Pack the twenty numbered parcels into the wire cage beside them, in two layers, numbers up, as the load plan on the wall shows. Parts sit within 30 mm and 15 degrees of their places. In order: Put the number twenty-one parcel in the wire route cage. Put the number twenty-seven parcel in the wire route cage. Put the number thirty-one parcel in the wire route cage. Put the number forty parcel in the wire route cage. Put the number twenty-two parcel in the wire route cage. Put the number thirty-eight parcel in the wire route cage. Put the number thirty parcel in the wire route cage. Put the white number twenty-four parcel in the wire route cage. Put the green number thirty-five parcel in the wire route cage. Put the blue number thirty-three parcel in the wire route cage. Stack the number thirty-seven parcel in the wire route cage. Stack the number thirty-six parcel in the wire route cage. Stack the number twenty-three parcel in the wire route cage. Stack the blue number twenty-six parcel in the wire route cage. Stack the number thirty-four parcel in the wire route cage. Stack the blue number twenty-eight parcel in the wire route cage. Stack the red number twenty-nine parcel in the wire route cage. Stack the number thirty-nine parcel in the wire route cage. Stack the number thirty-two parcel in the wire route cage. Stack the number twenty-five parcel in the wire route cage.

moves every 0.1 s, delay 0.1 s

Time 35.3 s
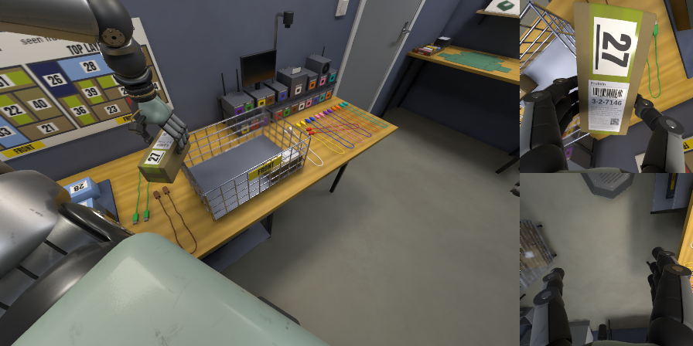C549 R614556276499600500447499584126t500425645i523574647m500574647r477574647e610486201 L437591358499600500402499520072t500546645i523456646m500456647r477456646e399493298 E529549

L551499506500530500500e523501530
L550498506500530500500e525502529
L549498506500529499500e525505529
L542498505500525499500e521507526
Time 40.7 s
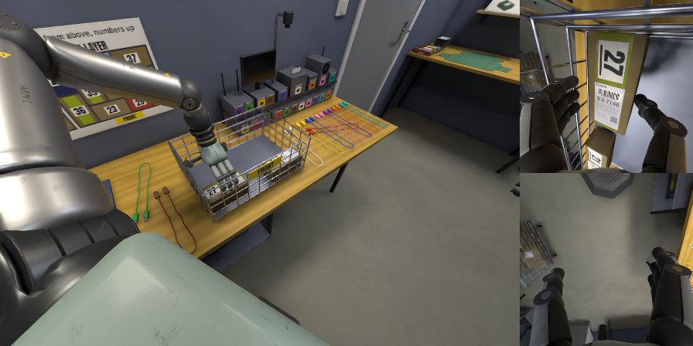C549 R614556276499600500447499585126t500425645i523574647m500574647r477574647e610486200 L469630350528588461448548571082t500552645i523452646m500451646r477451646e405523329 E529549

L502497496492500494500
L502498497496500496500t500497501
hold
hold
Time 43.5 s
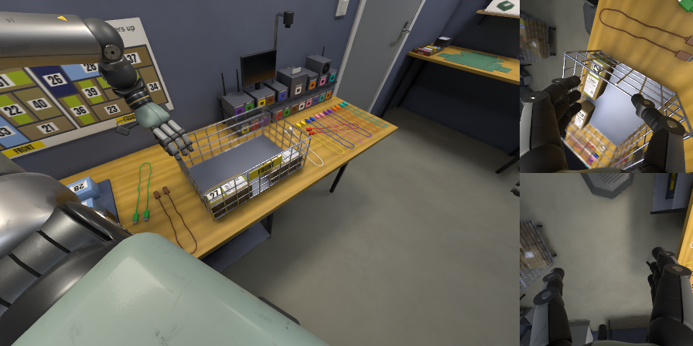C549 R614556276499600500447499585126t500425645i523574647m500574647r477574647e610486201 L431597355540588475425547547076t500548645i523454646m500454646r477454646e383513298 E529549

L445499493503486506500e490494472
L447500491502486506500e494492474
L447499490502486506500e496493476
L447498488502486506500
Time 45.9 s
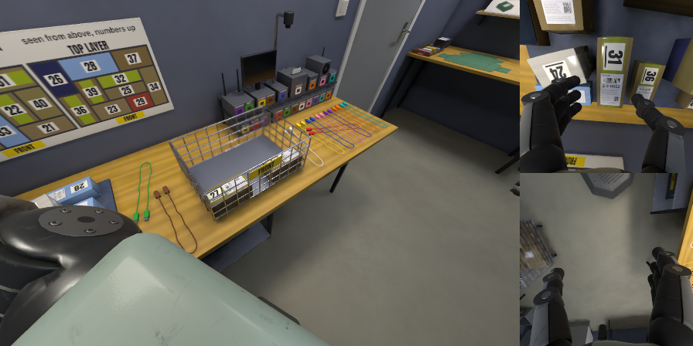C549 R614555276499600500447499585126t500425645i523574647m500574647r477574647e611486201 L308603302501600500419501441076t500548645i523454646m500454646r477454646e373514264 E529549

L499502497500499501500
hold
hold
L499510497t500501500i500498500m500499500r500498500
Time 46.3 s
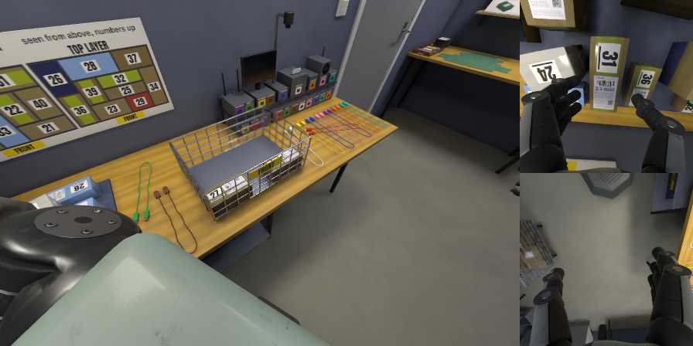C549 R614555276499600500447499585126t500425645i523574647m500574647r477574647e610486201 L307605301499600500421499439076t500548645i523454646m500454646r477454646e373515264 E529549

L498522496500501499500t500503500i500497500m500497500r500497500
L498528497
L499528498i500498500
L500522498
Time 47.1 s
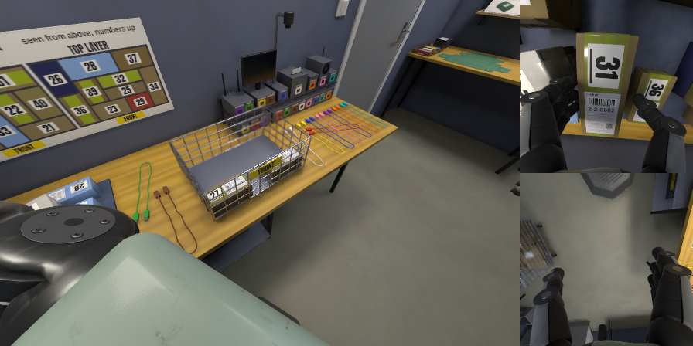C549 R614555276499600500447499585126t500425645i523574647m500574647r477574647e610486201 L306621300500600500420500440081t500550645i523451646m500451646r477451646e369524264 E529549

L499499497
hold
hold
hold
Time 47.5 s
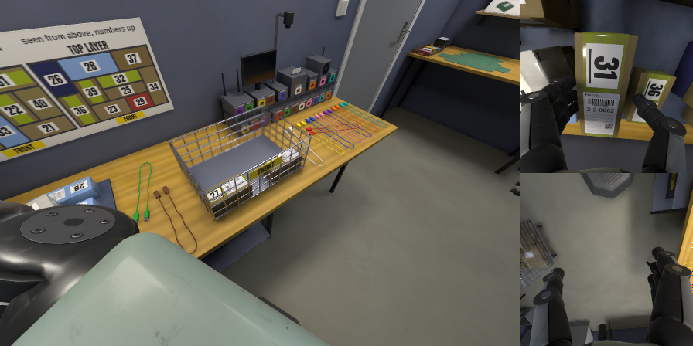C549 R614555276499600500447499584126t500425645i523574647m500574647r477574647e610486201 L306621299500600500420500440082t500550645i523451646m500451646r477451646e369524264 E529549

Lt500495500i500504500m500504500r500505500
Lt500492500i500508500m500508500r500508500
Lt500489500i500511500m500511500r500511500
Lt500491500i500511500m500511500r500499500
Lt500493500i500505500m500505500
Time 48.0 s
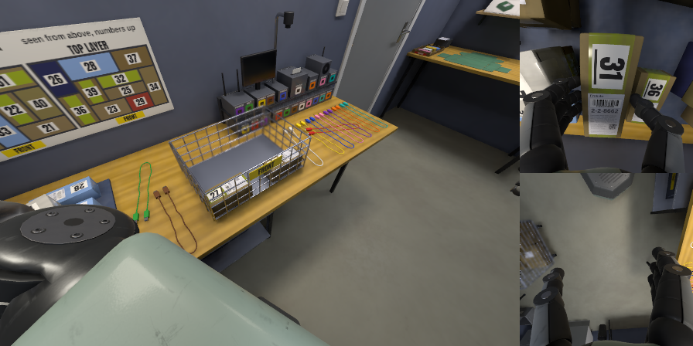C549 R614555276499600500447499584126t500425645i523574647m500574647r477574647e610486201 L306621299500600500420500440066t500543645i523459646m500459646r477458646e369524263 E529549

Lt500503500i500501500m500501500r500502500
Lt500497500i500503500m500503500r500507500
Lt500491499i500506500m500506500r500511500
L500492499t500489499m500507500r500509500
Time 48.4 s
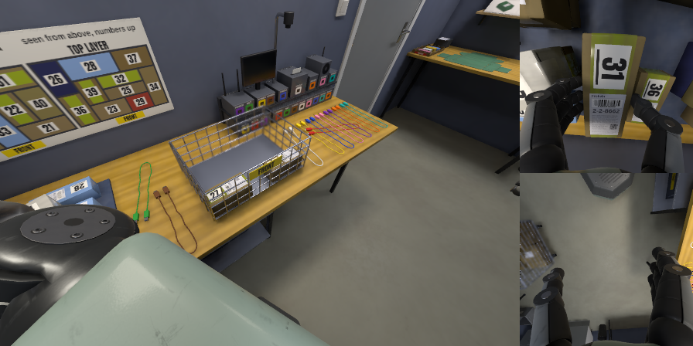C549 R614555276499600500447499584126t500425645i523574647m500574647r477574647e610486201 L306621299500600500420500440065t500543645i523460646m500460646r477460646e369524264 E529549

L500479499t500486498i500510499m500510499r500510499
L503465501501503500500t500485498
L507454505501507500500
L514453511500512500500
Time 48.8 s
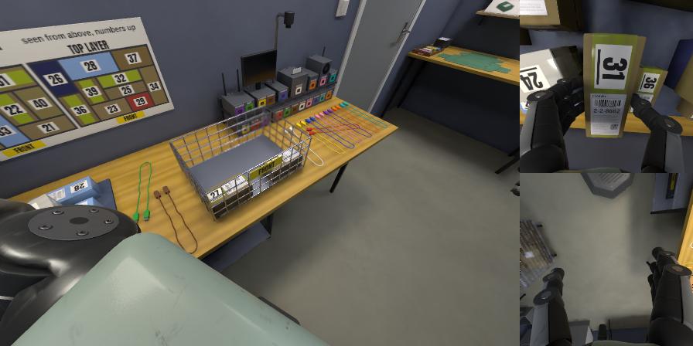C549 R614555276499600500447499585126t500425645i523574647m500574647r477574647e611486201 L307608301500600500417500444063t500543645i523462646m500462646r477462646e373516264 E529549

L523459521500518500500
L530467529500523500500
L533476532500523500500
L536482534500523500500
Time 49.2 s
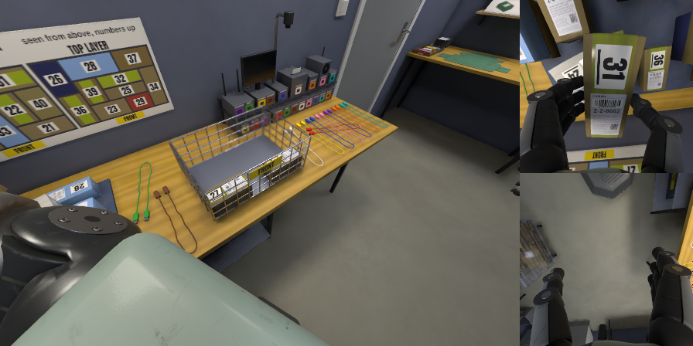C549 R614555276499600500447499584126t500425645i523574647m500574647r477574647e610486201 L319593312500600500404500473063t500542645i523462646m500462646r477462646e380504267 E529549

L536487535500524500500
L538491536501524500500
L538495536501524500500
L536497534500523500500
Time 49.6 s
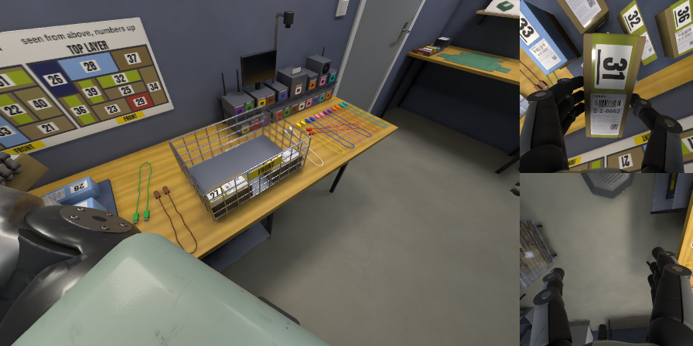C549 R614555276499600500447499584126t500425645i523574647m500574647r477574647e610486201 L335590329499600500400499509063t500542645i523462646m500462646r477462646e384498271 E529549

L534498533500522499500
L529498528501518499500
L521498520501513500500
L513498511501508500500
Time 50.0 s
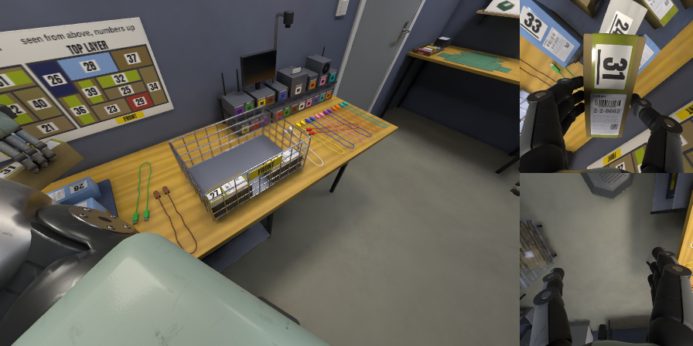C549 R614555276499600500447499584126t500425645i523574647m500574647r477574647e610486201 L348589341500600500407500536063t500542645i523462646m500462646r477462646e387496276 E529549

L506498503
hold
hold
L500499498500500500500
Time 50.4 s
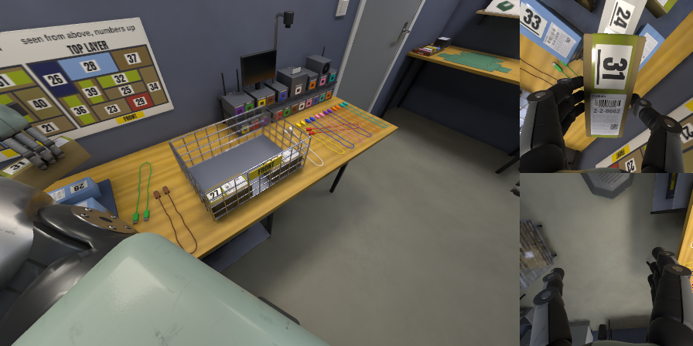C549 R614555276499600500447499585126t500425645i523574647m500574647r477574647e610486201 L349589342500600500408500539063t500542645i523462646m500462646r477462646e388495277 E529549

B502499497
B510494487
B520487474
B530480460
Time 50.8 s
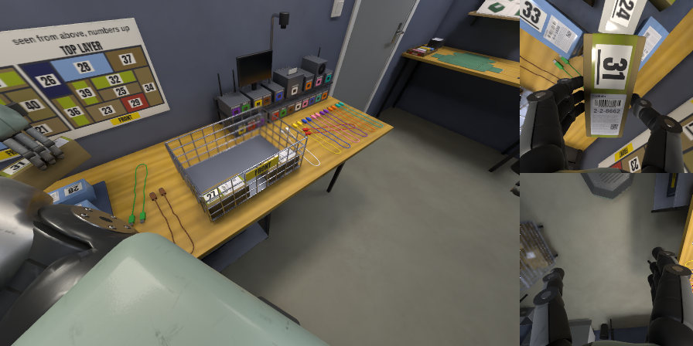C549 R615554276500600501446499584126t500425645i523574647m500574647r477574647e613486202 L350590343501600501408500539063t500543645i523462646m500462646r477462646e390496278 E529549

B538474450
B545469440
B549466434
B551464430
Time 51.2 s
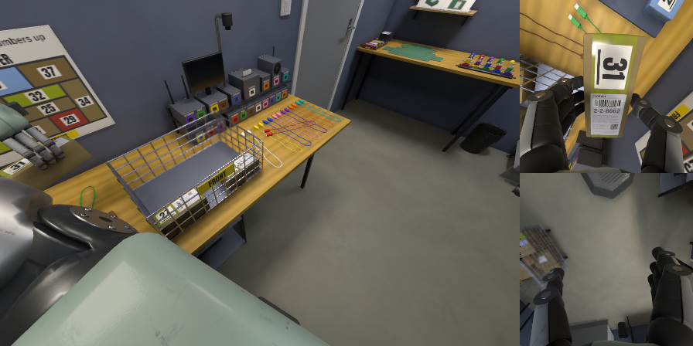C549 R615556276499600500447499585126t500425645i523574647m500574647r477574647e611486201 L350589342500600500408500539063t500542645i523462646m500462646r477462646e388495276 E529549

B551463430
B548465432
B545468437
B539472446
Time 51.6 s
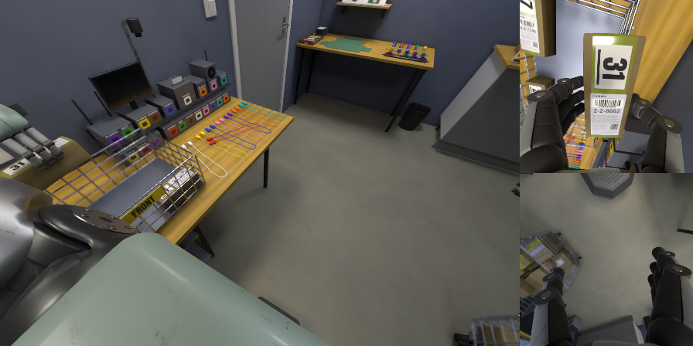C549 R614556276499600500447499585126t500425645i523574647m500574647r477574647e609486200 L349589342500600500408500539063t500542645i523462646m500462646r477462646e387495276 E529549

B533477456
L498499498 B524484467
B513492481
hold
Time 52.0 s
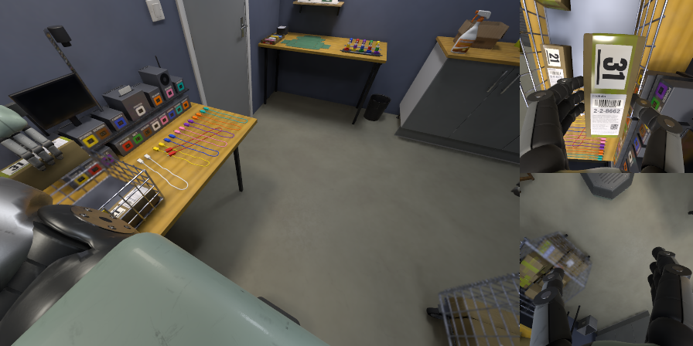C549 R613556276499600500446499584126t500425645i523574647m500574647r477574647e608486200 L348589342499600500408499539063t500542645i523462646m500462646r477462646e386495276 E529549

hold
hold
hold
hold
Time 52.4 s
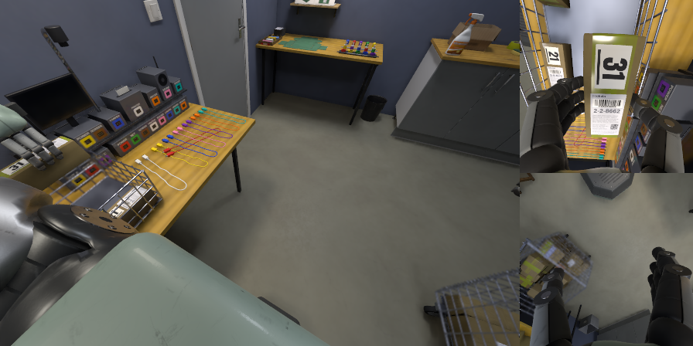C549 R614555276500600501446499584126t500425645i523574647m500574647r477574647e611486202 L349590343500600500408500539063t500542645i523462646m500462646r477462646e389496278 E529549

hold
hold
hold
hold
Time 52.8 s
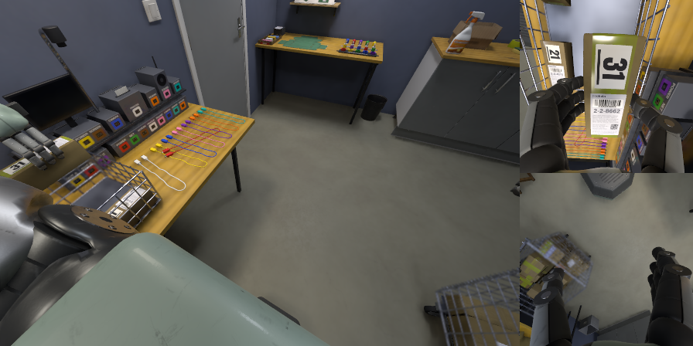C549 R614555276499600500447499585126t500425645i523574647m500574647r477574647e610486201 L349589342500600500408500539063t500542645i523462646m500462646r477462646e387495277 E529549

hold
L501512501501500502500
L501527503501500504500
L501540502500501504500
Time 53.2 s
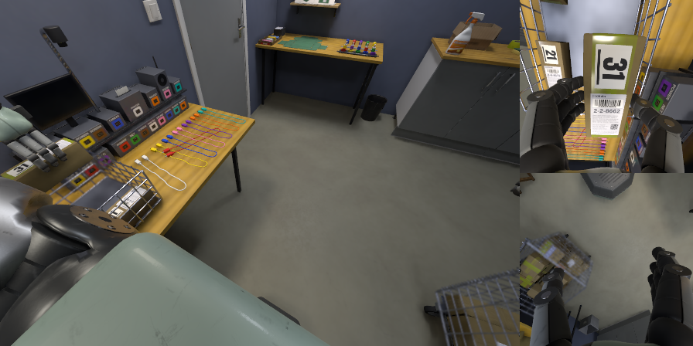C549 R614555276499600500447499585126t500425645i523574647m500574647r477574647e610486201 L349596343497600501408497539063t500542645i523462646m500462646r477462646e385498277 E529549

L500548501
L500550500501500501500
L500547499501500501500
L501541499
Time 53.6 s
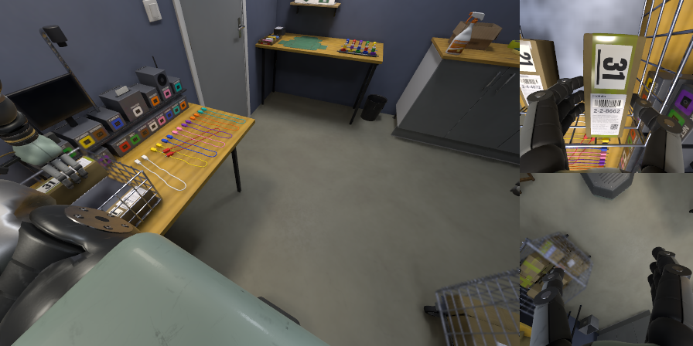C549 R614555276499600500447499584126t500425645i523574647m500574647r477574647e610486201 L349618344495600501408495540063t500542645i523462646m500462646r477462646e379508281 E529549

L500535500
L498527505
L496520509
L497515506
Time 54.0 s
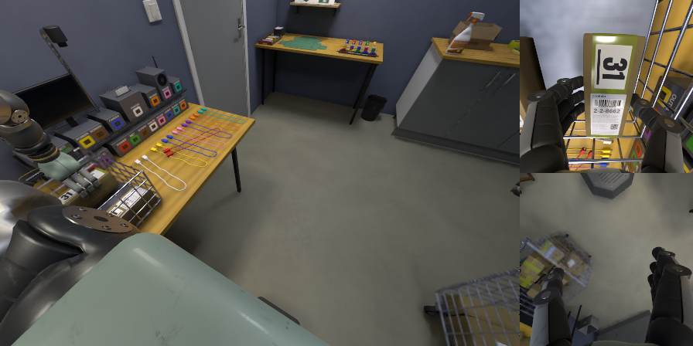C549 R614555276499600500447499585126t500425645i523574647m500574647r477574647e610486201 L348631347495600501408495540063t500542645i523462646m500462646r477462646e376517286 E529549

L499510501
L501504499
hold
hold
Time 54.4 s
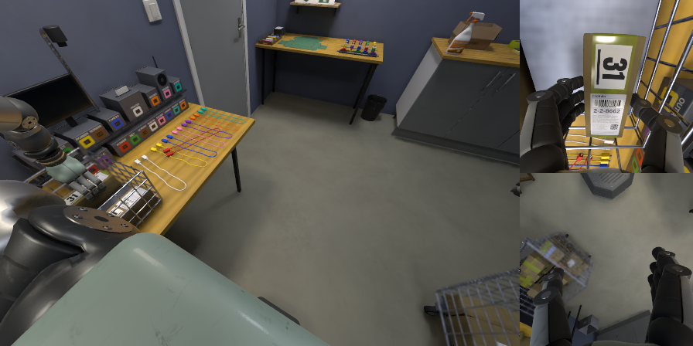C549 R614555276499600500447499584126t500425645i523574647m500574647r477574647e610486201 L348634347494600501408494540063t500542645i523462646m500462646r477462646e376519287 E529549

hold
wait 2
L500499498t500492500i500504500m500504500r500504500
Lt500499500i500501500m500501500r500501500
Lt500501500i500499500m500499500r500499500
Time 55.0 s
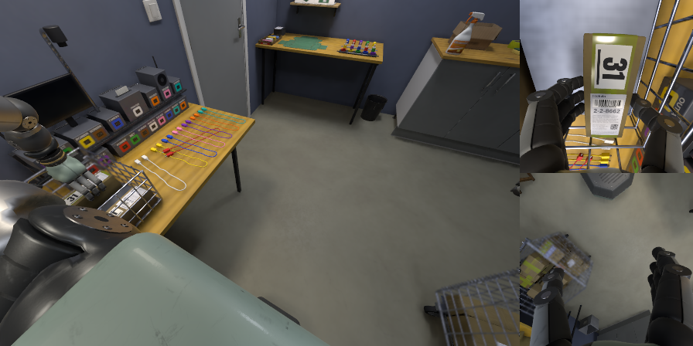C549 R614555276499600500447499584126t500425645i523574647m500574647r477574647e610486201 L348635347494600501408494540064t500543645i523461647m500461647r477461646e376519287 E529549

hold
Lt500501500i500499500m500499500r500499500
Li500499500m500499500r500499500
Lt500503500i500497500m500497500r500497500
Li500497500m500497500r500497500
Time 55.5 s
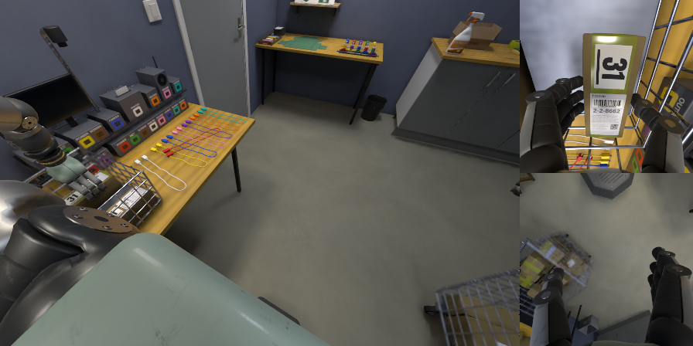C549 R614555276499600500447499584126t500425645i523574647m500574647r477574647e610486201 L348635347494600501408494540071t500546645i523458647m500458647r477458646e376519287 E529549

Li500498500m500498500r500498500
Lt500499500i500498500m500498500r500498500
L500497499501500501500t500499500
L499495499502500503500r500499500
L498494499503500506500
L497495500505500510500
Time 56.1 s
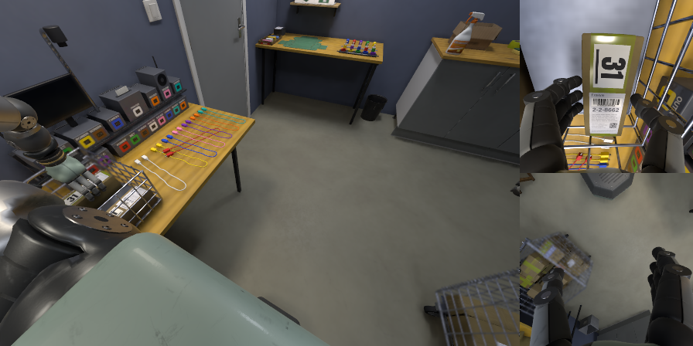C549 R614555276499600500447499584126t500425645i523574647m500574647r477574647e610486201 L347633347491600503409490539072t500546645i523456647m500456647r477456646e376517286 E529549

L497495501506500513500
L497494501506500515500
L497495500506500515500
L497495500507500515500
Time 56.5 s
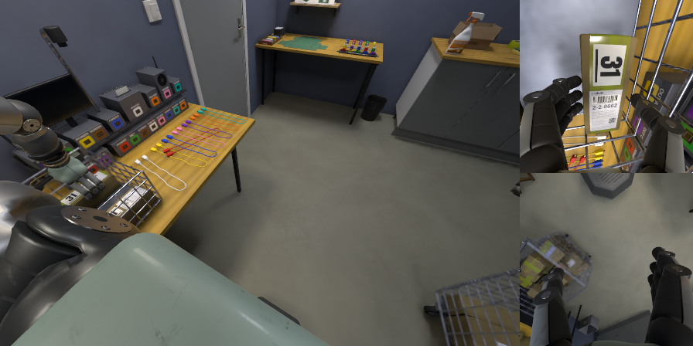C549 R614555276499600500447499585126t500425645i523574647m500574647r477574647e610486201 L345632348472595511413469538073t500546645i523456647m500456647r477456646e377513283 E529549

L498496500507500514500
L498496500506500514500
L497496500506500514500
L497497500505500512500
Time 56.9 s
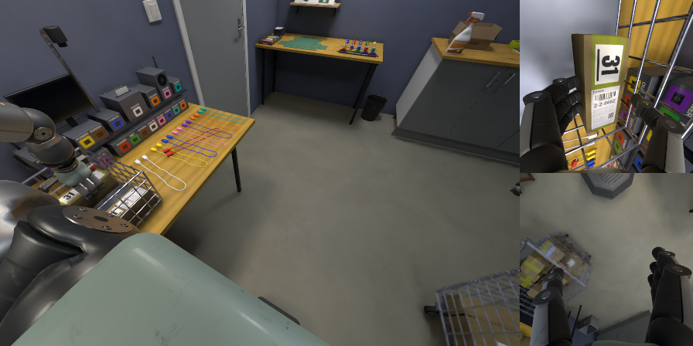C549 R614555276499600500447499585126t500425645i523574647m500574647r477574647e610486201 L344630349452585521422448534073t500546645i523456647m500456647r477456646e377512284 E529549

L498497500504500509500
hold
hold
hold
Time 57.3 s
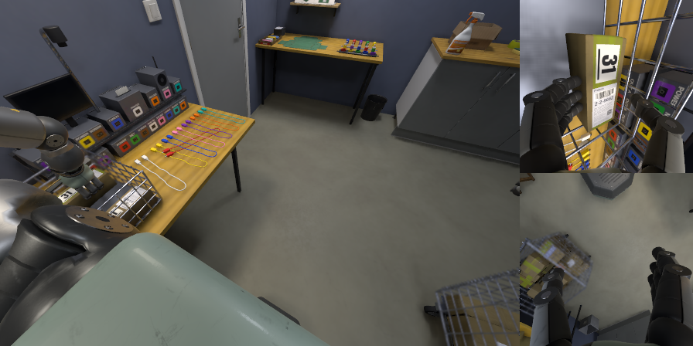C549 R614555276499600500447499584126t500425645i523574647m500574647r477574647e610486201 L343629349443579525428438531073t500546645i523456647m500456647r477456646e377513285 E529549

L504496497t500502500i500498500m500498500r500498500
L507492496t500505500i500495500m500495500r500495500
L507485496t500507500i500493500m500493500r500493500
L505478496
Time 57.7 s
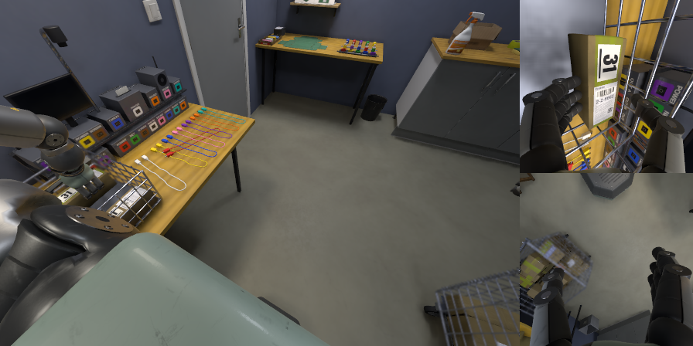C549 R614555276499600500447499584126t500425645i523574647m500574647r477574647e610486201 L345627349443579525428438531077t500548645i523453647m500453647r477453646e378511283 E529549

L503471497499499499500i500497500
L499466497499497498500
L493469495498493493500
L488475492496488488500
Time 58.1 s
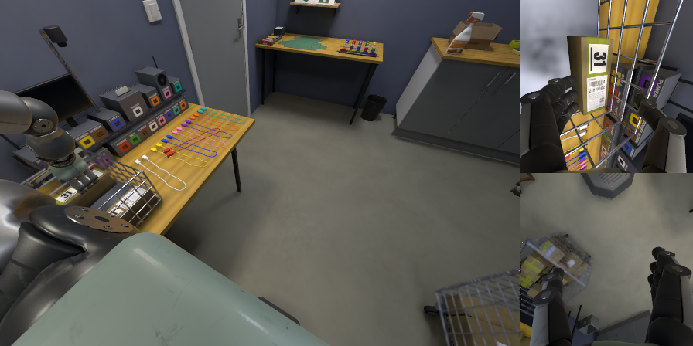C549 R614555276499600500447499585126t500425645i523574647m500574647r477574647e610486201 L345615348445580522425441530086t500553645i523449647m500449647r477449646e381504277 E529549

L482479488496483484500
L477482485496481482500
L473485482497480480500
L473489481499480480500
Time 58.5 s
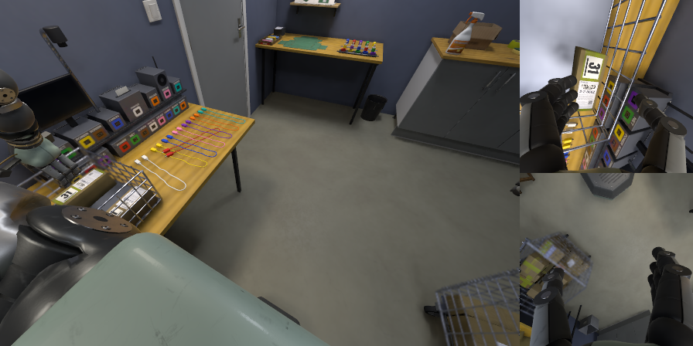C549 R614555276499600500447499584126t500425645i523574647m500574647r477574647e610486201 L336606342463593504408463511086t500553645i523449647m500449647r477449646e381504276 E529549

L473492481501480481500
L475495482502481482500
L478496483502484484500
L483497486502487487500
